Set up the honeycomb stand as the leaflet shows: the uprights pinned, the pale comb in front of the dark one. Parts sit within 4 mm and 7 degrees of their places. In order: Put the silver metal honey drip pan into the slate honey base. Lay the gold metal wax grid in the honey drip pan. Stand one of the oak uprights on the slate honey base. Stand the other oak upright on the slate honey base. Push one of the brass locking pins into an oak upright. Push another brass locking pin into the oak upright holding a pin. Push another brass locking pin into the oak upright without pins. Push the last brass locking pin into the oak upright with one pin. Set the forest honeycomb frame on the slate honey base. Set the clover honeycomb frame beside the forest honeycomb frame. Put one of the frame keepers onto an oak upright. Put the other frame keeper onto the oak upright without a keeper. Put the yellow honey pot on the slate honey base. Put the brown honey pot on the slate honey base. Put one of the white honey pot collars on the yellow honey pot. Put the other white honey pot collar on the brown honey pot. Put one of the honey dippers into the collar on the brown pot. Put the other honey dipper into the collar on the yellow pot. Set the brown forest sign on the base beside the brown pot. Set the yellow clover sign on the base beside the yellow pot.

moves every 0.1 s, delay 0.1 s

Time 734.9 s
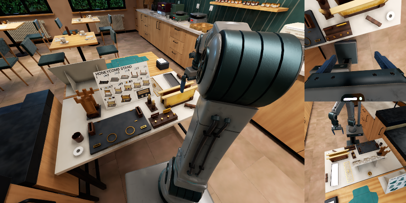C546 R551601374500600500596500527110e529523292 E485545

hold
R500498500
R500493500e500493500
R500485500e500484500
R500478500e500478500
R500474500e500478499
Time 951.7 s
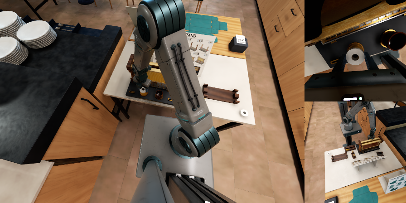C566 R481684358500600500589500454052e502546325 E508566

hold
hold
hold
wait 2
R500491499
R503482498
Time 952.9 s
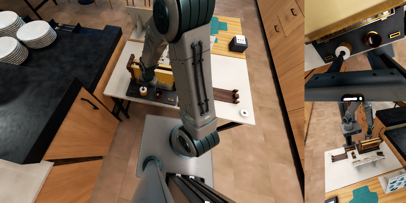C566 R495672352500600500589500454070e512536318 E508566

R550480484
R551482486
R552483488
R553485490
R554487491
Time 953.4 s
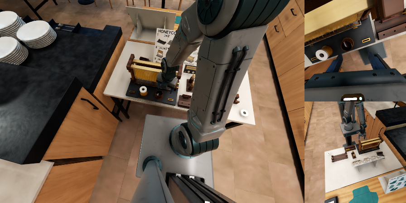C566 R521662345500600501589500454074e530526306 E508566

R555492493499501499500
R556496495499502499500
R556501497500503499500
R556504497500503500500
R556508495500503500500
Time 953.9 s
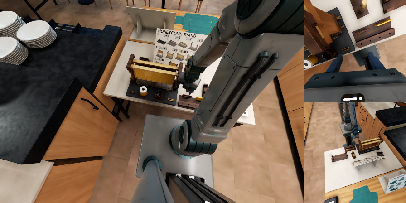C566 R547659342500600500588500452074e543523301 E508566

R555510495500503499500
R555512494500503499500
R554513493500503499500
R554513491500503500500
R554513491500503500500
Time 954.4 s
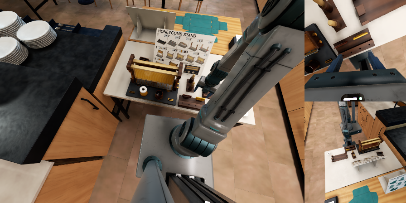C566 R579665339500600500585500447074e558527305 E508566

R554513490500503500500
R554513489500503499500
R553513488500503499500
R553513488500503499500
R553512488500503500500
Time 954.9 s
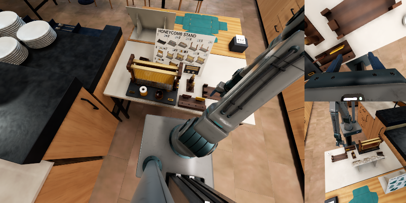C566 R607672333500600500582500442074e577534307 E508566

R554512488
R554511488500502499500
R553511488500502499500
R553511487500502500500
R553512487
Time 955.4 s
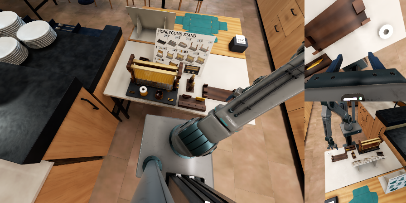C566 R635678327500600500579500439074e595543304 E508566

R552512488
R549511489
R542511490
R534511492
R522510495
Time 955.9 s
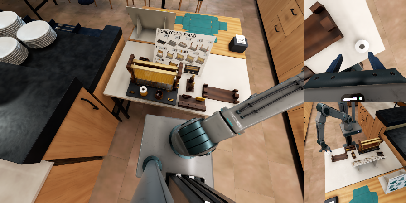C566 R660684321499600500579500439074e610556299 E508566

R512508497
R505504499
R501502500
hold
hold
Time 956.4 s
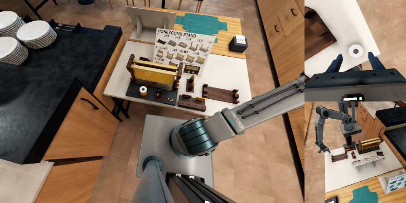C566 R665687320500600500579500439074e614560298 E508566

R499507499500501499500
R499514497
R499520497
R500521498501500500500
R499520499
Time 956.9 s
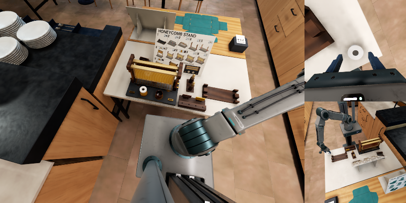C566 R665692319501600500578499438074e615563299 E508566

R500516500
R500511500
R500507500
R500504500
hold
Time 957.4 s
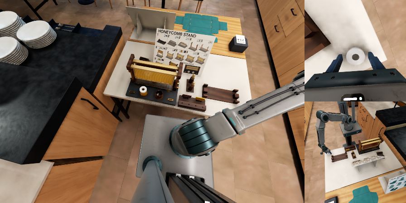C566 R664700319500600500579500438074e618569299 E508566

hold
R500499500500500500470
hold
hold
hold
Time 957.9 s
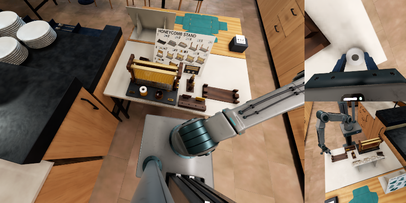C566 R665700319500600500579500438050e619569299 E508566

hold
R500500500500500500493
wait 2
R500491500
R497481500
R485476502
R469477505
R456480508
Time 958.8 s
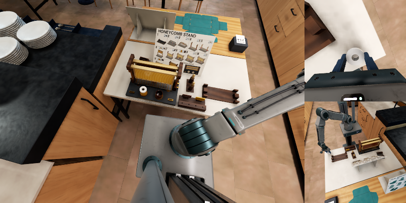C566 R661693320501600501579500438050e615563299 E508566

R449481510
R447483511
R446483512
R446484512
R446484512
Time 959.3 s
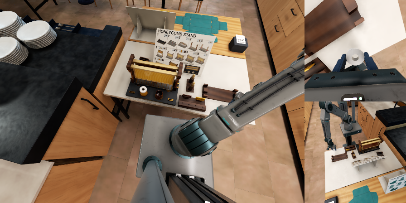C566 R634684325501600501578500438050e600548303 E508566

R446484513
R446483513
R446483513
R447482513
R447482513
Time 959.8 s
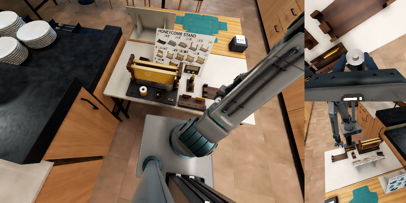C566 R606675331501600501578500438050e581536308 E508566

R447482513
R447482512
R447482512
R447482511
R446483510
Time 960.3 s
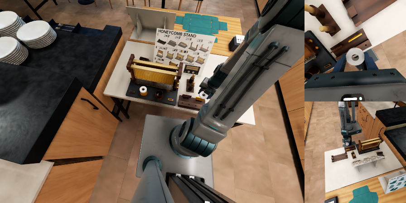C566 R578665338501600501578500438050e560528307 E508566

R445485509500501500500
R445487509500502500500
R444490508500503501500
R444493508500503501500
R444499508500503501500
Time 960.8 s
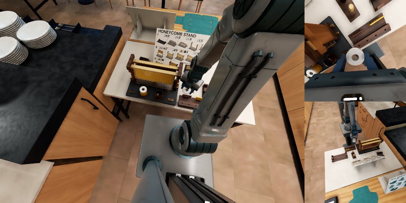C566 R549659342501600501576500435050e542523301 E508566

R444506509500503500500
R446514510
R449521512500501501500
R456528512500501501500
R463532513
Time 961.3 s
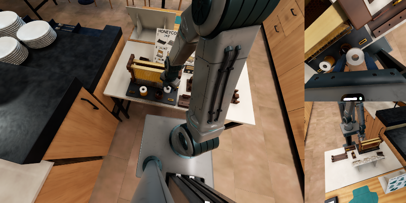C566 R523664347501600500574499433050e528526308 E508566

R474532511
R484528508
R494520504
R499513501
R500507500
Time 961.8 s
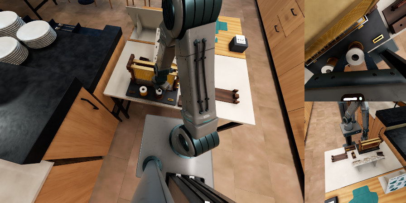C566 R511679351501600500574499432050e517537322 E508566

hold
hold
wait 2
R501500499
R501502498
R501504498
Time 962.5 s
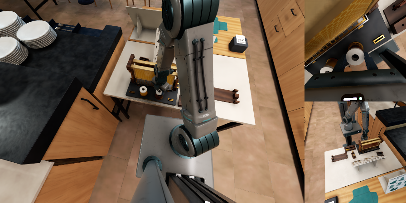C566 R511680351501600500574500432050e517539323 E508566

R501505499
R500506500
R500506500
R500506500
R500504500
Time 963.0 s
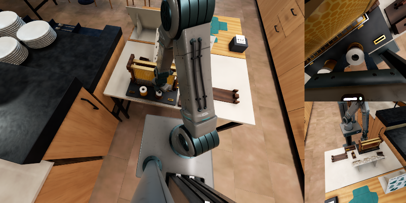C566 R511684351501600500574500432050e516540326 E508566

hold
R500500500
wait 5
R500500500500500500520
hold
hold
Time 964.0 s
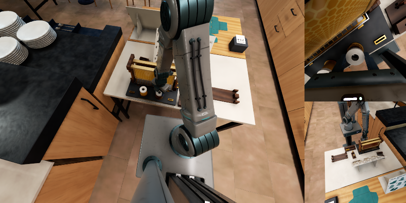C566 R511684351501600501574500432067e516541326 E508566

hold
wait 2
R501490499
R500478499
R500463498
R500453497
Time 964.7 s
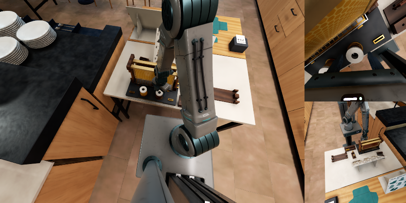C566 R511680351501600501574500432070e517538323 E508566

R505447499
R511446502500500500470
R518448507
R525451510
R532456514
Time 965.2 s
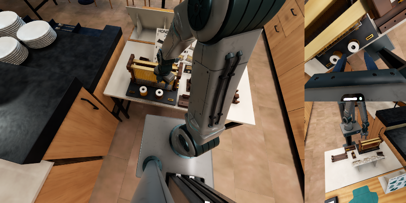C566 R515653351500600501574500432040e526524300 E508566

R538461516
R544469518
R548476518
R552486517
R553497514
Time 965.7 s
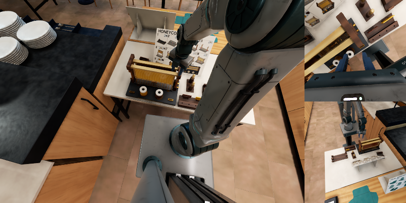C566 R535635360500600501574500432040e536520291 E508566

R553511510
R550522507500499500500
R544533505500498500500
R538541504500498500500
R531546503500498500500
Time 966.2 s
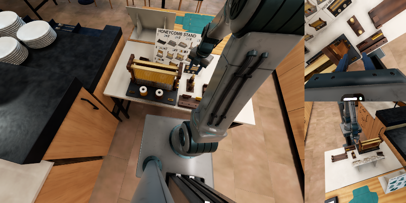C566 R561641365500600500575500433040e541524303 E508566

R526547504
R519542505
R513534506
R507524504
R503515502
